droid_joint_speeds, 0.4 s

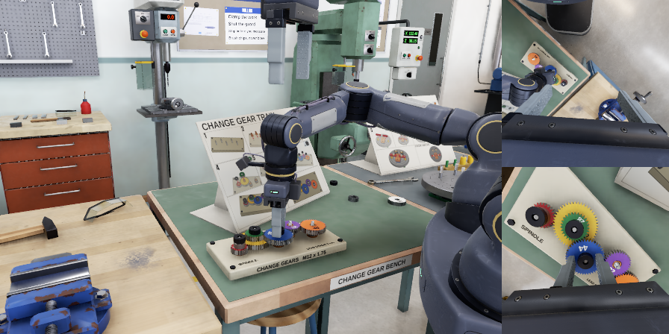R joints 10 76 63 88 -80 84 -117, 479 12 66, 0 -1 -100, 16 -99 1, 34. L joints -21 9 1 78 -19 100 20, 402 194 417, 0 0 -100, 0 100 0, 110. Torso joints 577. Base. Camera 206 764 449, 40 -87 -29, -91 -42 1

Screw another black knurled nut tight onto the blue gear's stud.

[0.02, 0.04, 0.06, 0.00, -0.03, 0.04, -1.60, 1.00, 0.00, 0.00, 0.00, 0.00, 0.00, 0.00, 0.00, 0.00, -0.001, 0.000, 0.000, 0.000]
